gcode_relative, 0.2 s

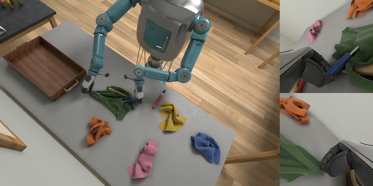R 684 -146 829, 14 0 -99, 99 0 14, 0, tips 16 43 122, 21 56 124, 5 57 124. L 514 150 826, 0 0 -100, -64 -77 0, 13, tips 16 -31 124, 20 -59 125, 4 -59 125. Base. Camera 949 357 1792, -44 -20 -87, -60 79 12

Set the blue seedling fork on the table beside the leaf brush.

T1 G91 G1 X0.0 Y0.0 Z0.0 A0.0 B0.0 C0.0 S0.3
T2 G91 G1 X-0.9 Y1.0 Z4.8 A0.0 B0.0 C0.0 S0.4
